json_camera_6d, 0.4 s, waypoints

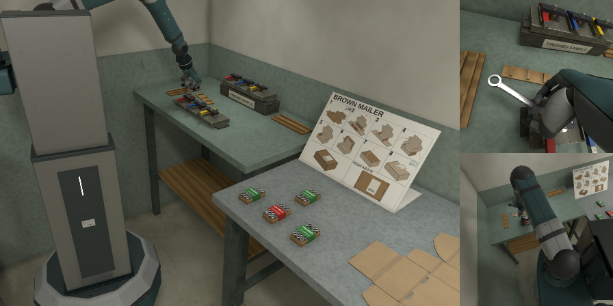R -207 -316 1773, -42 66 63, 91 29 30, 2, tips 18 33 108, 19 55 108, 7 45 62. Base. Camera 1536, 4 -87 -50
{"arm": {"position": [-0.207, -0.316, 1.773], "rotation": [-0.010, -0.695, 0.719, 0.909, 0.293, 0.296], "gripper": 0.002, "thumb": [0.018, 0.033, 0.108], "index": [0.019, 0.055, 0.108], "middle": [0.007, 0.045, 0.062]}, "base": [0.000, 0.000, 0.000]}

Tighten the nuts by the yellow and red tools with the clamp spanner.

{"arm": {"position": [-0.202, -0.318, 1.772], "rotation": [0.055, -0.708, 0.704, 0.911, 0.324, 0.255], "gripper": 0.000, "thumb": [0.018, 0.043, 0.101], "index": [0.020, 0.051, 0.106], "middle": [0.007, 0.045, 0.063]}, "base": [0.000, 0.000, 0.001]}
